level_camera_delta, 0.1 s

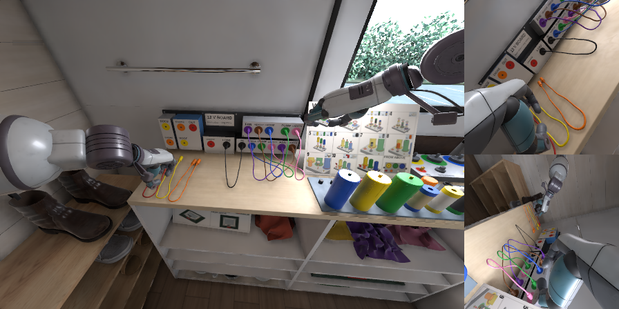R 279 202 445, 6 77 64, -100 1 8, 14, tips 24 34 133, 26 82 136, 9 54 93. L -260 410 416, -21 97 10, -38 2 -92, 14, tips 24 -34 133, 26 -82 135, 9 -55 92. Base. Head 0 35. Camera 454, 0 58 81, 100 0 0

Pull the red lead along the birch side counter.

R500500500500500500501t500500501i500500500m500500500 L473507476499483499501t500500500i500500500m500500500 B500500500
